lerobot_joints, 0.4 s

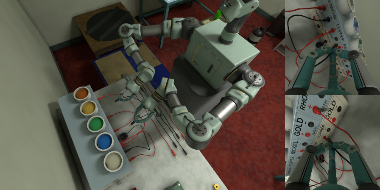R joints 81 38 -111 127 45 -101 -43, 547 -158 906, 81 -1 -59, -59 1 -81, 2, tips 0 -9 145, 9 3 146, -9 3 145. L joints 92 15 -104 122 83 -133 -14, 546 47 1001, 82 15 -56, 54 12 83, 3, tips 0 8 145, 9 -4 145, -9 -4 145. Torso joints 367. Base. Camera 678 296 1788, -26 -40 -88, -86 51 2
{"right_j1.pos": 81.4, "right_j2.pos": 38.0, "right_j3.pos": -110.6, "right_j4.pos": 127.2, "right_j5.pos": 45.5, "right_j6.pos": -101.4, "right_j7.pos": -43.0, "right_grip.pos": 2, "right_thumb_x.pos": 0.0, "right_thumb_y.pos": -8.6, "right_thumb_z.pos": 144.9, "right_index_x.pos": 9.2, "right_index_y.pos": 3.4, "right_index_z.pos": 145.7, "right_middle_x.pos": -8.6, "right_middle_y.pos": 3.4, "right_middle_z.pos": 145.2, "left_j1.pos": 91.8, "left_j2.pos": 14.9, "left_j3.pos": -103.5, "left_j4.pos": 122.0, "left_j5.pos": 83.5, "left_j6.pos": -133.0, "left_j7.pos": -13.6, "left_grip.pos": 2, "left_thumb_x.pos": 0.0, "left_thumb_y.pos": 8.4, "left_thumb_z.pos": 145.5, "left_index_x.pos": 9.1, "left_index_y.pos": -3.6, "left_index_z.pos": 145.3, "left_middle_x.pos": -9.0, "left_middle_y.pos": -3.7, "left_middle_z.pos": 145.3, "t1.pos": 366.9, "forward.pos": 0.0, "left.pos": 0.0, "turn_left.pos": 0.0}

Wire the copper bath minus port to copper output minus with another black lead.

{"right_j1.pos": 78.1, "right_j2.pos": 35.3, "right_j3.pos": -112.7, "right_j4.pos": 112.0, "right_j5.pos": 34.8, "right_j6.pos": -84.5, "right_j7.pos": -50.3, "right_grip.pos": 0, "right_thumb_x.pos": 0.0, "right_thumb_y.pos": -7.6, "right_thumb_z.pos": 144.3, "right_index_x.pos": 4.9, "right_index_y.pos": 3.0, "right_index_z.pos": 143.2, "right_middle_x.pos": -4.1, "right_middle_y.pos": 2.5, "right_middle_z.pos": 143.2, "left_j1.pos": 81.8, "left_j2.pos": 20.0, "left_j3.pos": -102.1, "left_j4.pos": 112.9, "left_j5.pos": 55.3, "left_j6.pos": -109.4, "left_j7.pos": -41.9, "left_grip.pos": 0, "left_thumb_x.pos": 0.0, "left_thumb_y.pos": 6.7, "left_thumb_z.pos": 144.6, "left_index_x.pos": 4.8, "left_index_y.pos": -2.5, "left_index_z.pos": 143.3, "left_middle_x.pos": -4.6, "left_middle_y.pos": -2.6, "left_middle_z.pos": 143.3, "t1.pos": 366.6, "forward.pos": 0.2, "left.pos": 0.0, "turn_left.pos": 0.0}
